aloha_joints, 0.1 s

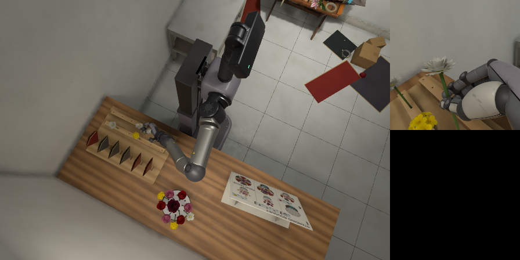R joints 121 75 -73 127 68 24 113, -267 -349 160, -77 -44 -46, -47 88 -7, 0, tips 13 36 104, 18 46 105, 3 46 105, -11 41 103. Torso joints 830. Base. Camera 130 -488 1427, -9 21 -97, 90 44 1
[2.109, 1.304, -1.273, 2.212, 1.186, 0.411, 1.980, 0.00, 0.013, 0.036, 0.104, 0.018, 0.046, 0.105, 0.003, 0.046, 0.105, -0.011, 0.041, 0.103, 0.830, 0.000, 0.000, 0.000]

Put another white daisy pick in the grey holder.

[2.196, 1.045, -1.299, 2.327, 1.263, 0.304, 2.011, 0.00, 0.014, 0.044, 0.102, 0.018, 0.042, 0.104, 0.004, 0.044, 0.103, -0.011, 0.042, 0.103, 0.830, 0.000, 0.000, 0.000]
